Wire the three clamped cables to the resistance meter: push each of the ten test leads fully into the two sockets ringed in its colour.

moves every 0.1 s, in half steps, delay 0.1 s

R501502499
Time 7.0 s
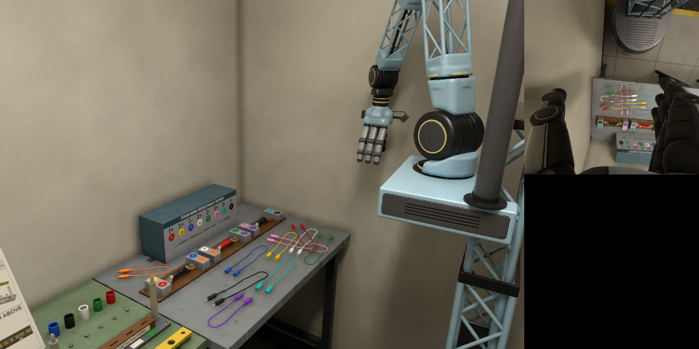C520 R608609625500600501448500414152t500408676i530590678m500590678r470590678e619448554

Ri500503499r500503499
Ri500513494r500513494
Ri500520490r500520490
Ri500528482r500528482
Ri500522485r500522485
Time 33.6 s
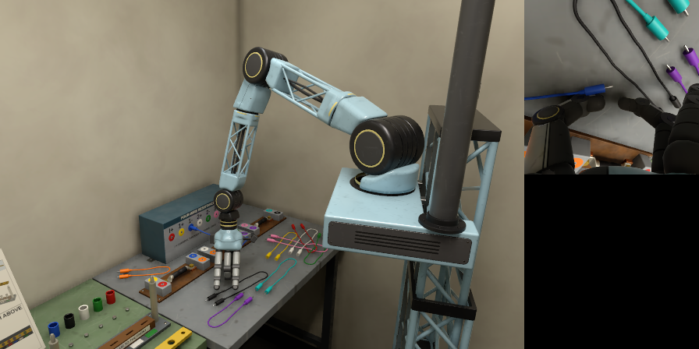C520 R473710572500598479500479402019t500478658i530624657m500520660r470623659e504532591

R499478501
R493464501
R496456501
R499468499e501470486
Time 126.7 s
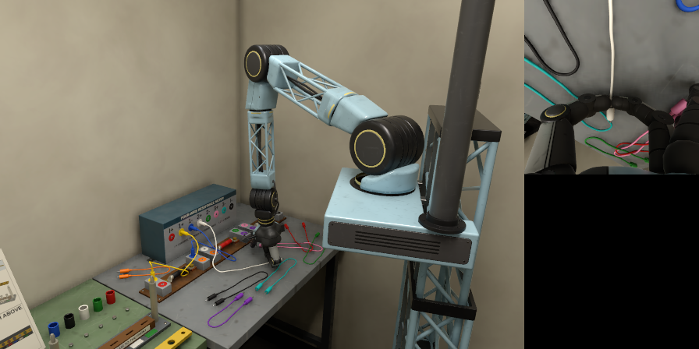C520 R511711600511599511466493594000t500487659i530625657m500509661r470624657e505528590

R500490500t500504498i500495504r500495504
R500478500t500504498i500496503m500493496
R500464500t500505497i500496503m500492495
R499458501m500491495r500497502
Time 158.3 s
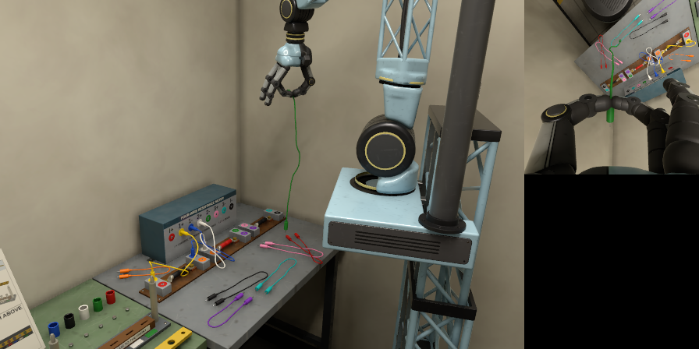C520 R527554605499599515404503473000t500488659i530595676m500508662r470595676e584445503

hold
hold
hold
hold
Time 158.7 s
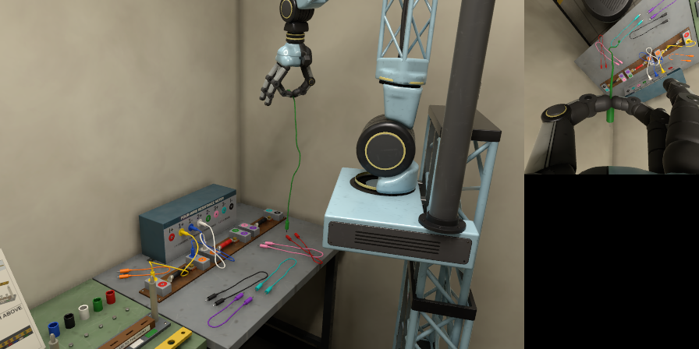C520 R527554605499599515404503473000t500488659i530595676m500508662r470595676e584445503

hold
hold
hold
hold
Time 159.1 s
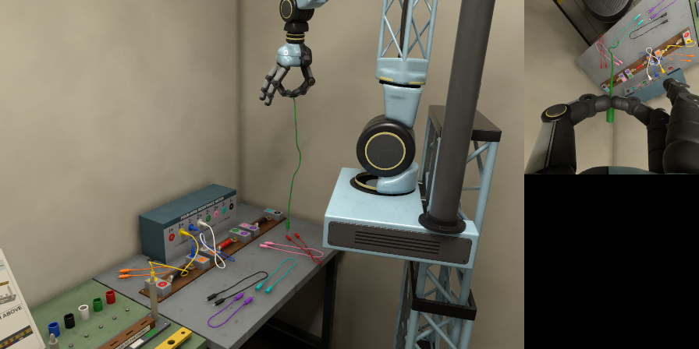C520 R527554605499599515404503473000t500488659i530595676m500508662r470595676e584445503

hold
hold
hold
hold
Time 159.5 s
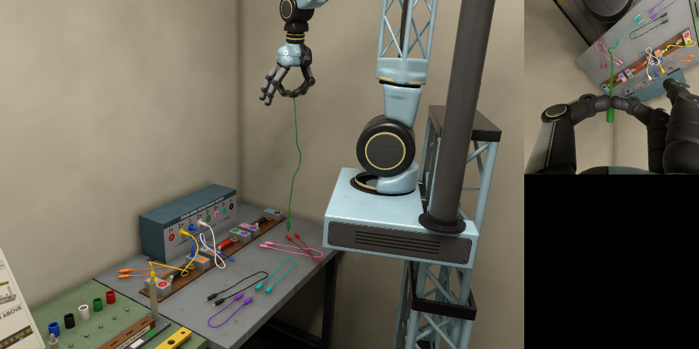C520 R527554605499599515404503473000t500488659i530595676m500508662r470595676e584445503

hold
hold
hold
hold
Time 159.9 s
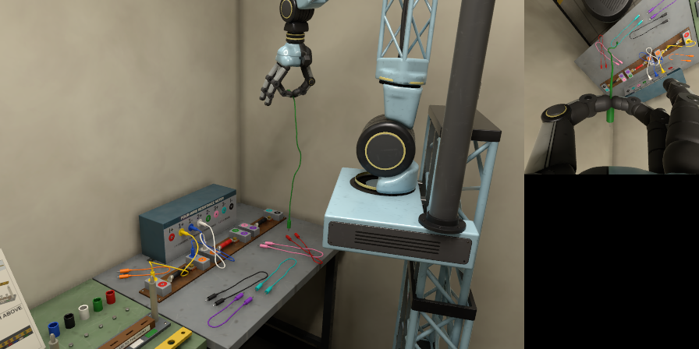C520 R527554605499599515404503473000t500488659i530595676m500508662r470595676e584445503

hold
hold
hold
hold
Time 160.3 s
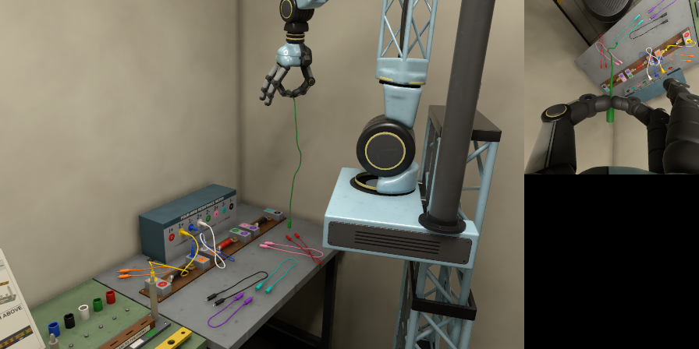C520 R527554605499599515404503473000t500488659i530595676m500508662r470595676e584445503

hold
hold
hold
hold
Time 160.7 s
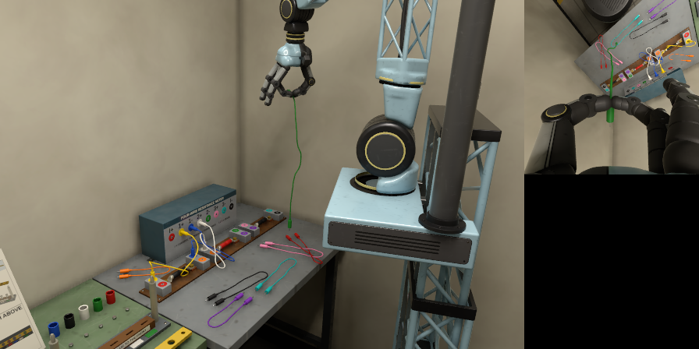C520 R527554605499599515404503473000t500488659i530595676m500508662r470595676e584445503

hold
hold
hold
R497504500499492499500
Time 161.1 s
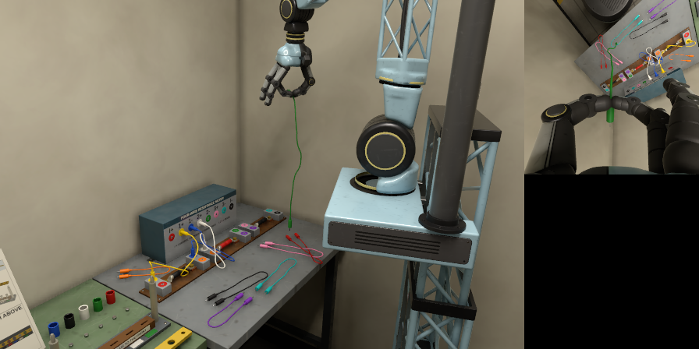C520 R527554605499599515404503473000t500488659i530595676m500508662r470595676e584445503

R494510500497486497500
R489516499496482498500
R485522498496482498500
R483526496494480497500
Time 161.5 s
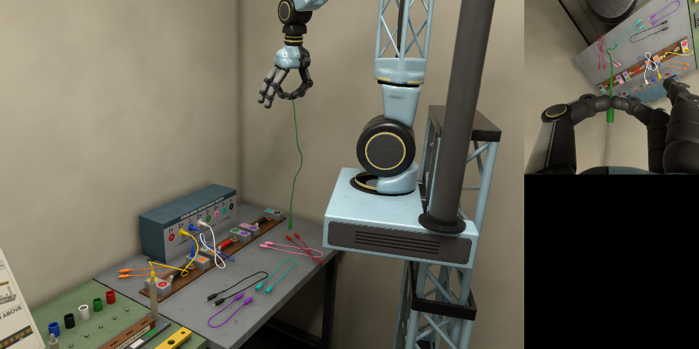C520 R526556605499599513407504464000t500488659i530595676m500508662r470595676e581445504

R479532495494478497500
R476538495496478498500
R473542494496478498500
R472544493496478498500
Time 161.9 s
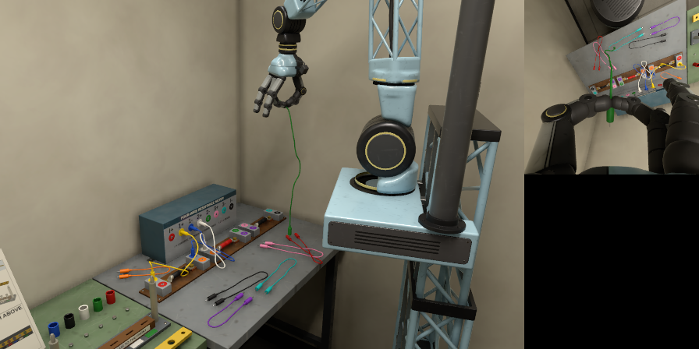C520 R521564604499600509414504449000t500488659i530595676m500508662r470595676e573445506

R469544493496478498500
R471544494496478498500
R472544493496478498500
R473540494494478500500
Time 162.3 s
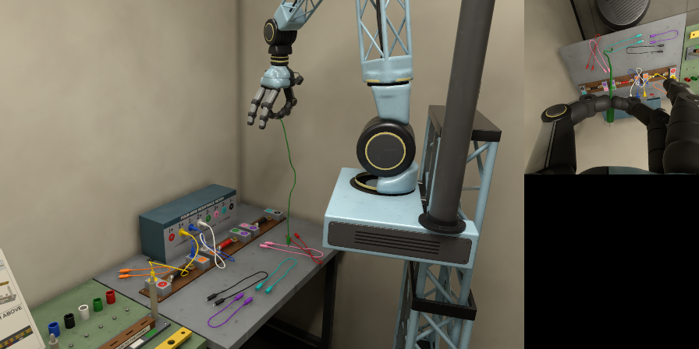C520 R515572602499600506423503437000t500488659i530595676m500508662r470595676e562446510

R478534496494478500500
R483528496496478498500
R485528498497480500500
R477546505496482501500e442518523
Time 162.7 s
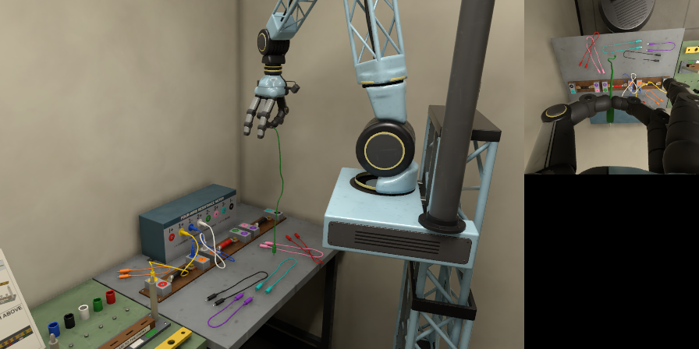C520 R510581601500600502436502423000t500488659i530595676m500508662r470595676e553448513

R468570515494482503500
R460592528493488504500
R460604533493494507500
R461612535493496507500
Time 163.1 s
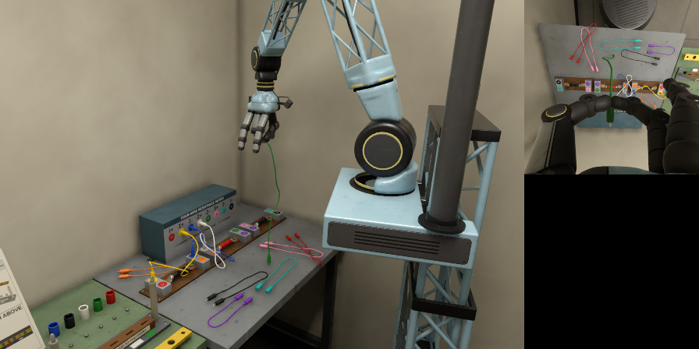C520 R502597605498600497444497417000t500488659i530595676m500508662r470595676e538453521

R457618536492496510500
R454620536491498511500e431570597
R457620539491498511500e440576598
R457618536491496511500e451580601
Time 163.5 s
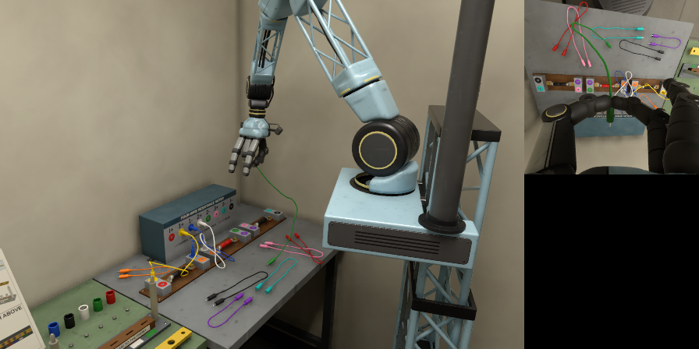C520 R494618611494599491447489416000t500488659i530595676m500508662r470595676e521467540

R457620536491496511500e464584603
R456620537491496514500e472590603
R456620537491496514500
R456618537492498512500
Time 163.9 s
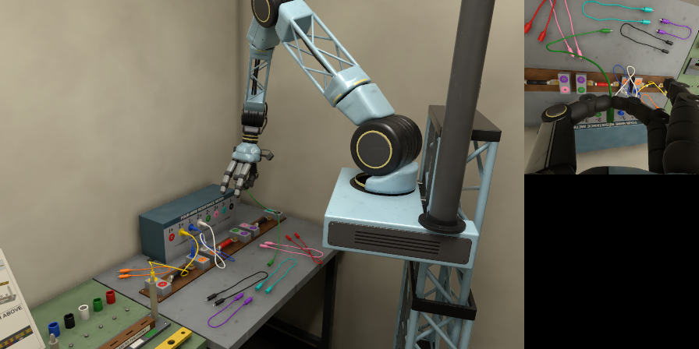C520 R483647620487598482451478416000t500488659i530595676m500508662r470595676e511485562

R454618536494498511500e484606587
R453618537492498510500e485612579
R451616539492498510500e486616572
R451602539495500510500e487608557
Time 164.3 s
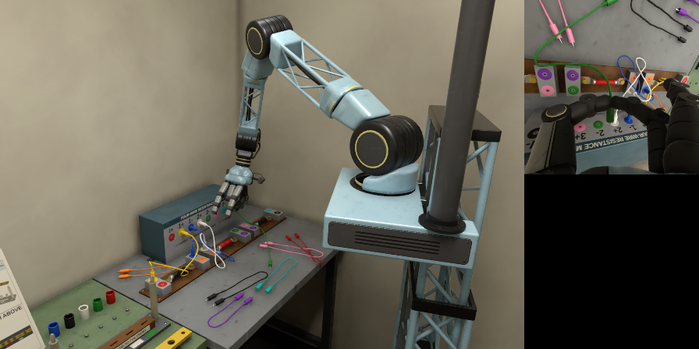C520 R474672628482595476455470416000t500488659i530595676m500508662r470595676e506508580

R453586537498502507500
R453558532
R458534528
R474514518501500501500
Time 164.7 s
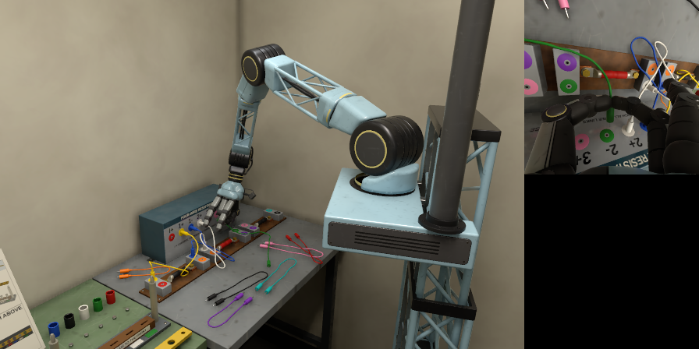C520 R465687634479594473455466417000t500488659i530595676m500508662r470595676e503529589

hold
hold
hold
hold
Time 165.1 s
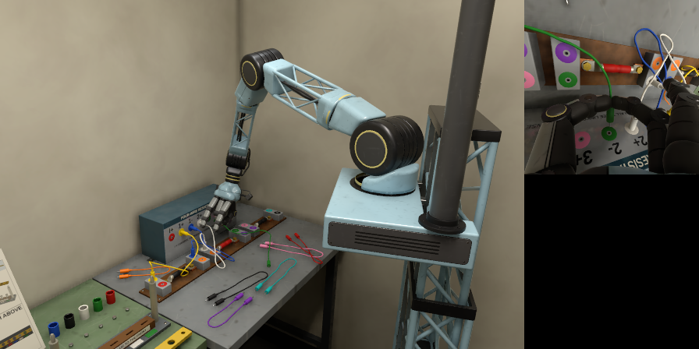C520 R462689636478594474456466417000t500488659i530595676m500508662r470595676e502533590

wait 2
R490502504
R481504509
R480502510
R485500508
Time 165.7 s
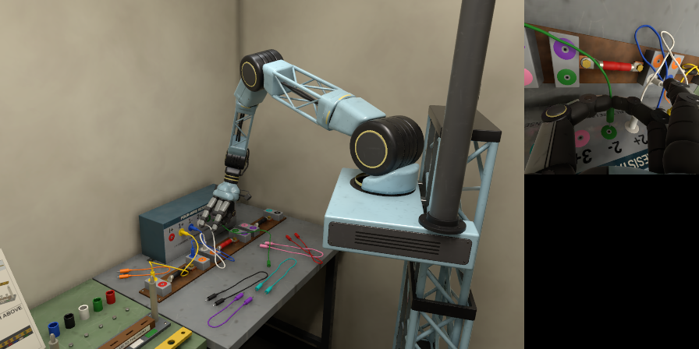C520 R460690637478594474456466417000t500488659i530595676m500508662r470595676e501534590

R491498505
R491500505
R493500504
R494500503
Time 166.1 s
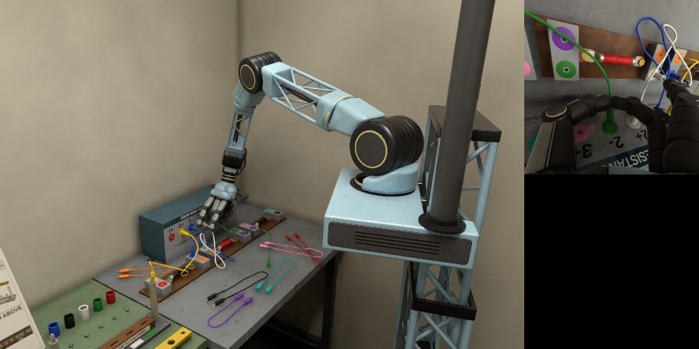C520 R457689639478594474456466417000t500488659i530595676m500508662r470595676e500536590

R496492501
R494486500
R494480500
R493478501
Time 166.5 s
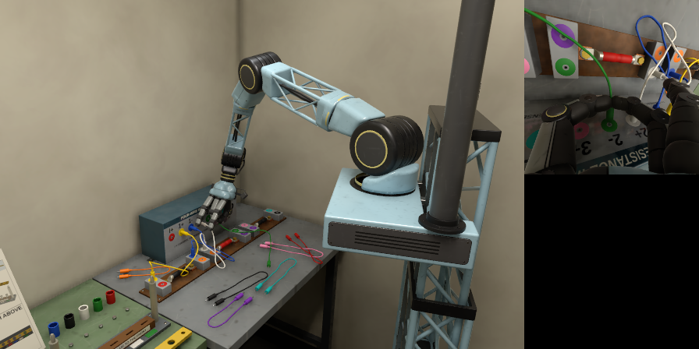C520 R456689639478594474456466417000t500488659i530595676m500508662r470595676e500535589

R493480501
hold
R494492505501502504500
hold
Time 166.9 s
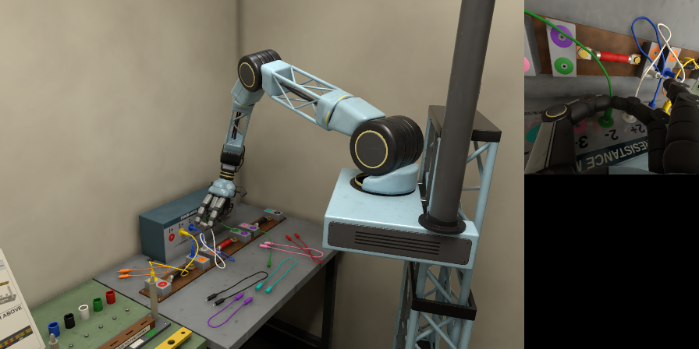C520 R456686638479594473455466417000t500488660i530595676m500507662r470595676e500534588

hold
R497492503
hold
hold
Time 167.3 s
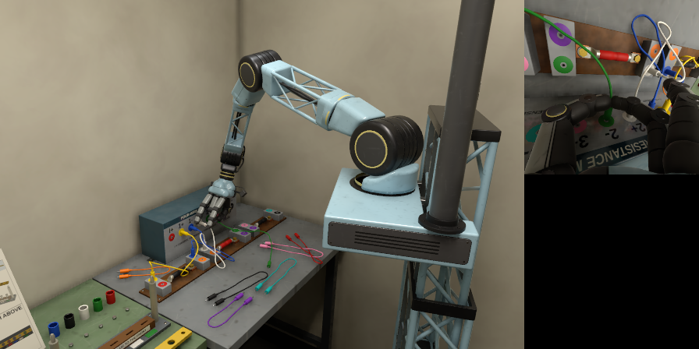C520 R456686639478594473455466418000t500488660i530595676m500507662r470595676e500534589

R494490505
R490490509
R485490513e492502494
R482490516e490506495
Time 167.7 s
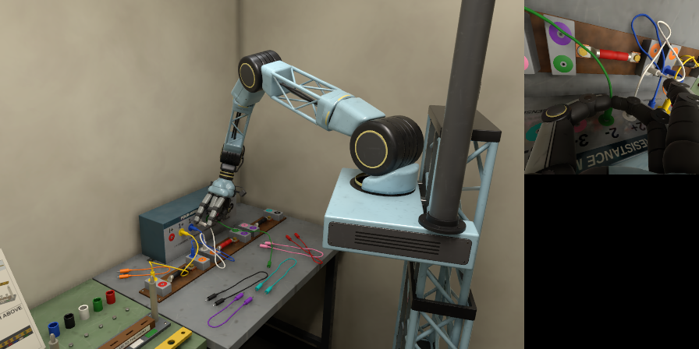C520 R455686639478594473455466418000t500488660i530595676m500507662r470595676e500534589

R478490517e496504498
R479492516t500524481m500465470e500502500
R479490516e501496499
Re500498500
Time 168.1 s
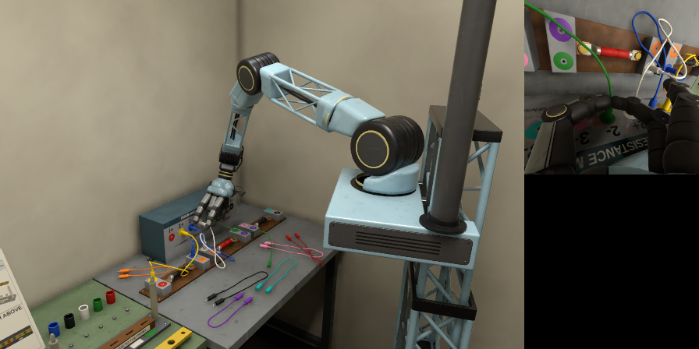C520 R454687640478594472455465418000t500488660i530595676m500507662r470595676e499536588

hold
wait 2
R487486509
R493484507
R488484508
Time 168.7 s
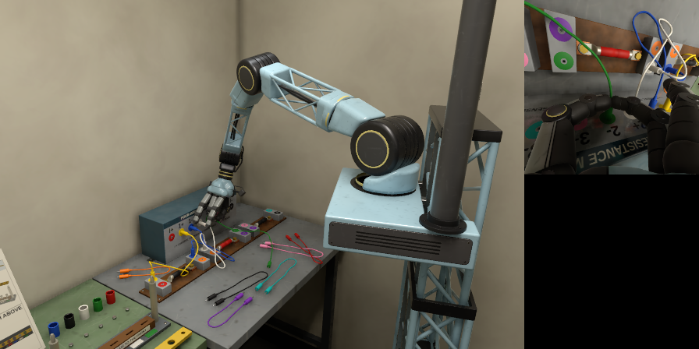C520 R454686640478594473455465418000t500488660i530595676m500507662r470595676e499536588

R482486513
R479486516
R476486519
hold
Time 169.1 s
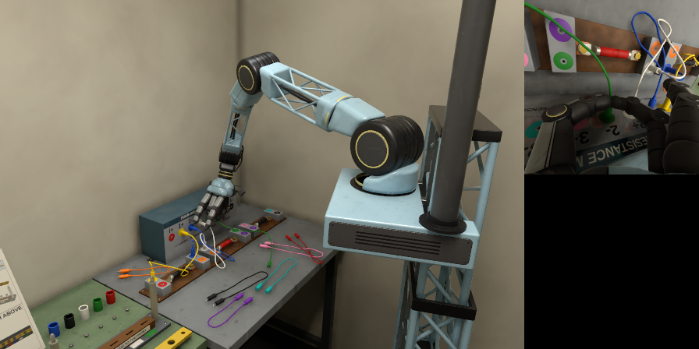C520 R454686640479594472455465418000t500488661i530595676m500507663r470595676e499536588

hold
hold
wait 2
R490486509
R499486501t500524481
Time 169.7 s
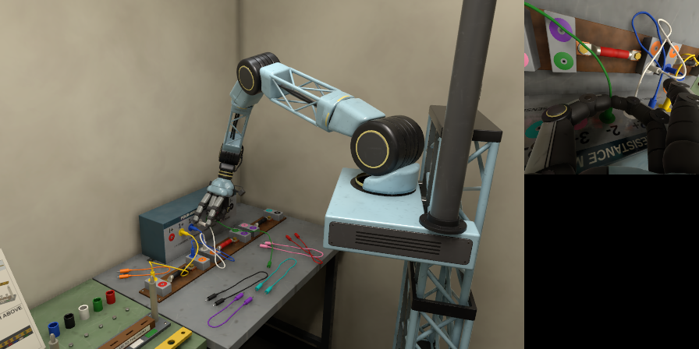C520 R454686640479594472455465418000t500488660i530595676m500507663r470595676e499536588

R501486501t500517486i500508496m500475478r500507496
Rt500503493i500520489m500496491r500517491
Rt500492498i500522487m500511497r500523487
Rt500490499i500520487m500515498r500520487
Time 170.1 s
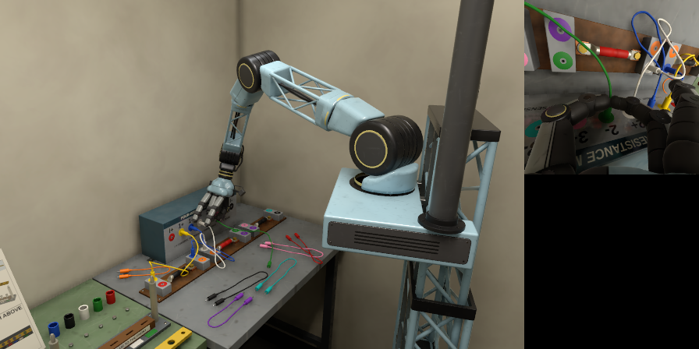C520 R454686640478594473455465417000t500487661i530602672m500506662r470601673e499534588

R503490503t500491499i500514489m500515502r500514489
R503500500t500495499m500507501r500508493
hold
Rt500501499
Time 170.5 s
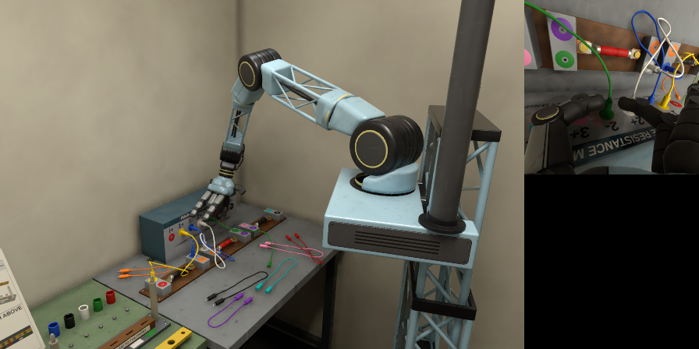C520 R454684640477594474455466417020t500477659i530623658m500520660r470622659e500533588

Rr500501499
R499500499
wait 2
R512472492
R525448483501504499500
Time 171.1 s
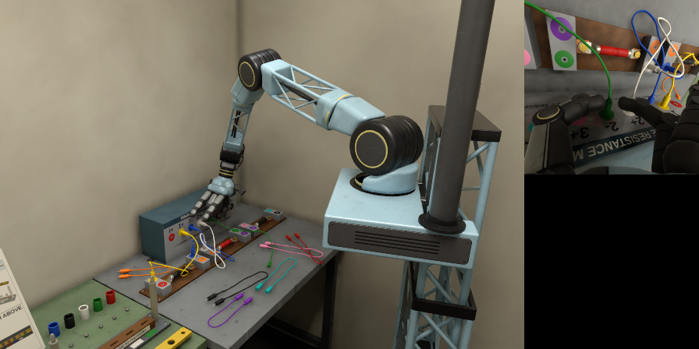C520 R454685640477594474455466417019t500478658i530625657m500520660r470624657e500533588

R543456470502532496500
R552486459502564493500e513430472
R554504459499584493500e510442475
R551506462495588494500e509454481
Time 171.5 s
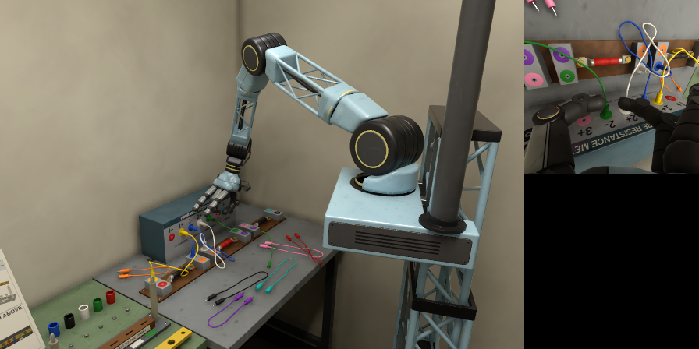C520 R461677636475594478442467425019t500478658i530625657m500520660r470625657e503519584

R547504466490588492500
R543504467488590495500
R540504469485590495500
R540504472483588496500e508480490
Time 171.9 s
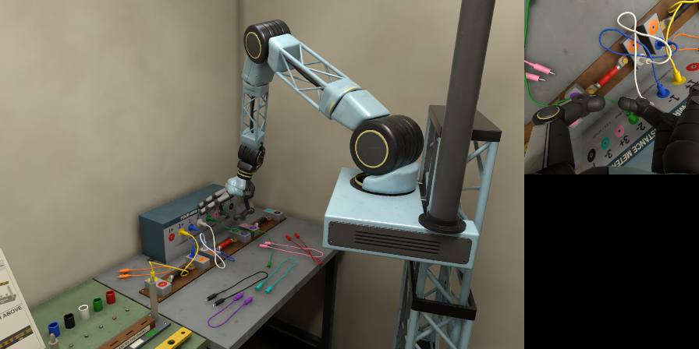C520 R471679628469595492408469477019t500478658i530625657m500520660r470625657e506511581

R535504471482588498500e502484490
R533504470480588496500
R535502473479588498500
R535504473479588498500
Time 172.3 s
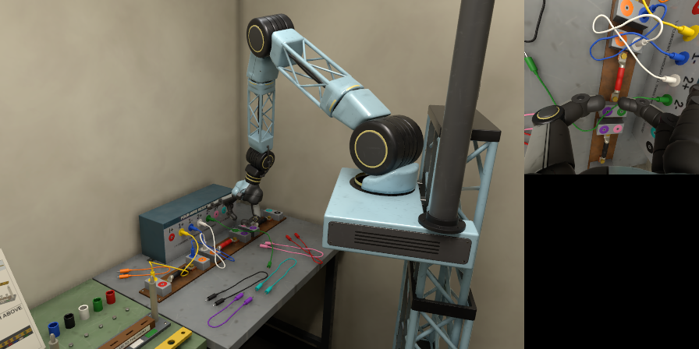C520 R478680622469595501414472543019t500478658i530625657m500520660r470625657e507507580

R534504475479588498500
R531504475478588496500
R531504475478588496500
R530506476478586496500
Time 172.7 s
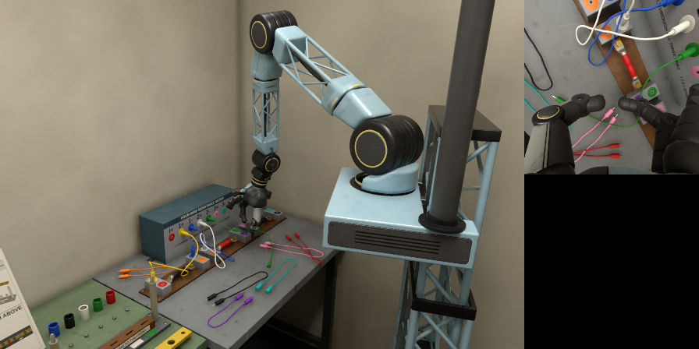C520 R486681617472596505460484590019t500478658i530625657m500520660r470625657e510504580

R529506479480580496500
R529508479480574496500
R525508480482570495500
R522508483483564493500
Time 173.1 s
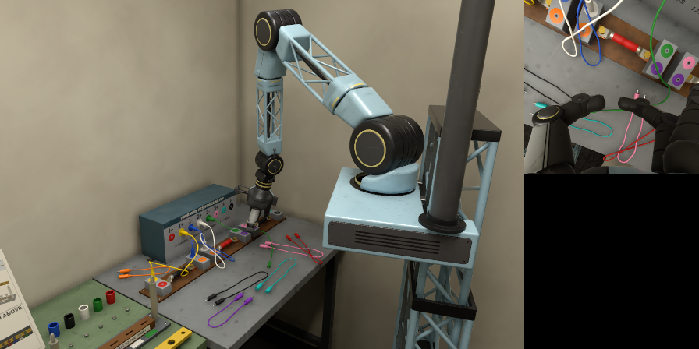C520 R493682612478597504526502596019t500478658i530625657m500520660r470625657e513503582

R519508483486558494500
R521508484486554494500e478506488
R522510486488554492500e460510477
R521510484486554491500e455512474
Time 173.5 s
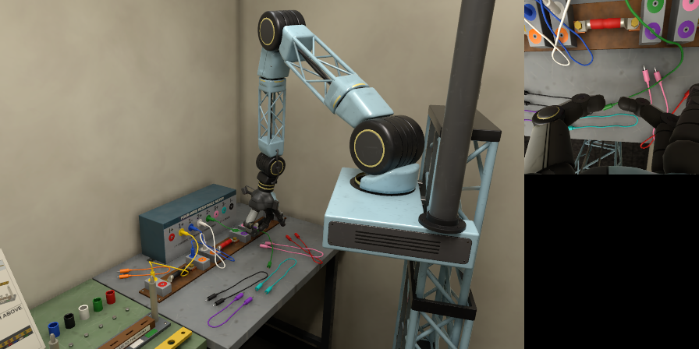C520 R498684608483599502565510575019t500478658i530625657m500520660r470625657e514503583

R521510484488554489500e453516472
R522512486488554489500e444520467
R522516486488554487500
R521520484488554487500
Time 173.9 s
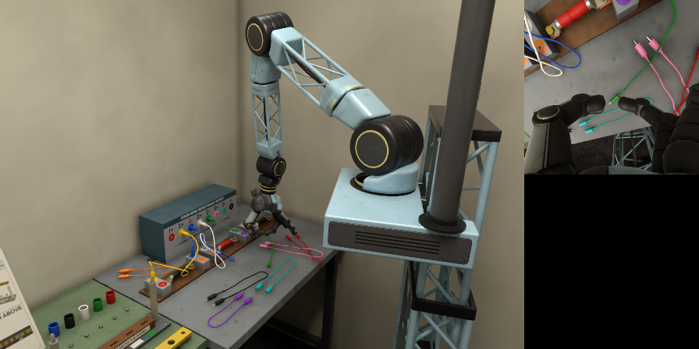C520 R502686605489599497590511542019t500478658i530625657m500520660r470625657e505507577

R522522486488554484500
R526526484488554481500
R523528484490554480500
R518536487492542483500
